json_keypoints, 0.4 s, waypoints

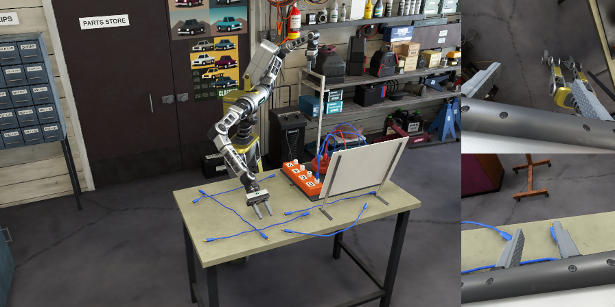R 412 -736 94, 66 -55 -51, -64 -77 1, 46. L 325 360 520, 0 0 -100, 0 -100 0, 110. Base. Camera 904 -2089 1151, -39 80 -45, 91 42 -4
{"right": {"points": [332.1, -670.3, 155.4, 432.4, -711.1, 94.2, 390.7, -761.6, 94.5]}, "left": {"points": [325.2, 359.9, 640.2, 325.3, 294.9, 520.2, 325.2, 424.9, 520.2]}, "base": [0.0, 0.0, 0.000]}

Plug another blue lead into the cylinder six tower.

{"right": {"points": [342.1, -715.0, 116.7, 442.7, -756.0, 56.0, 400.6, -806.3, 55.7]}, "left": {"points": [325.3, 359.5, 640.2, 325.4, 294.5, 520.2, 325.3, 424.5, 520.2]}}
